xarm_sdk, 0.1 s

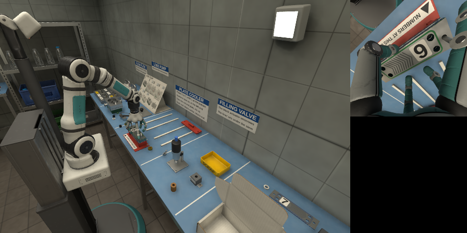R 400 217 86, -1 -1 -100, 99 14 -2, 73, tips 0 -45 147, 112 -36 130, 26 36 146, -26 36 146, -109 -35 133. Base. Camera 187 -791 786, 40 76 -51, 89 -46 0
arm.set_servo_cartesian([399.9, 217.2, 86.1, -179.1, 0.5, 97.8])
arm.set_gripper_position(390)
arm.move_thumb(0.0, -44.5, 146.8)
arm.move_index(112.0, -36.3, 129.6)
arm.move_middle(25.6, 36.1, 146.3)
arm.move_ring(-25.6, 35.8, 146.3)
arm.move_little(-108.8, -35.0, 133.0)
base.move(0.0, 0.0, 0.0)

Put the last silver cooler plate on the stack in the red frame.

arm.set_servo_cartesian([399.9, 217.0, 109.3, -179.1, 0.5, 97.8])
arm.set_gripper_position(392)
arm.move_thumb(0.0, -45.4, 146.7)
arm.move_index(112.3, -36.4, 129.4)
arm.move_middle(25.8, 36.1, 146.3)
arm.move_ring(-25.5, 35.5, 146.3)
arm.move_little(-112.6, -36.4, 129.2)
base.move(0.0, -0.1, 0.0)
